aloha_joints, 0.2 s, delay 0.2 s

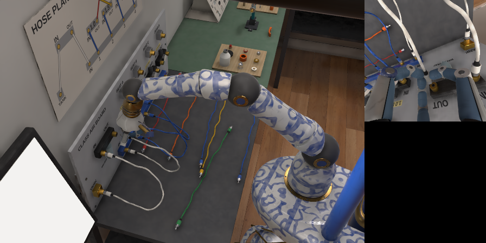R joints -22 45 -4 62 -1 61 -30, 660 207 1023, 22 2 -98, 62 77 15, 7, tips 0 -11 129, 9 11 131, -9 -3 129. Torso joints 552. Base. Camera 30 853 2029, 37 -58 -72, -85 -52 -1
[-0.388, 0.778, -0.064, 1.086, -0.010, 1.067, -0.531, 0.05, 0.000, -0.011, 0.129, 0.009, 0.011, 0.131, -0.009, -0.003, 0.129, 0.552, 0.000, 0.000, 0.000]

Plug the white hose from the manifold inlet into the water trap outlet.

[-0.369, 0.803, -0.043, 1.037, -0.007, 1.104, -0.589, 0.00, 0.000, -0.004, 0.124, -0.001, -0.004, 0.121, 0.004, -0.001, 0.121, 0.552, 0.000, 0.000, 0.000]
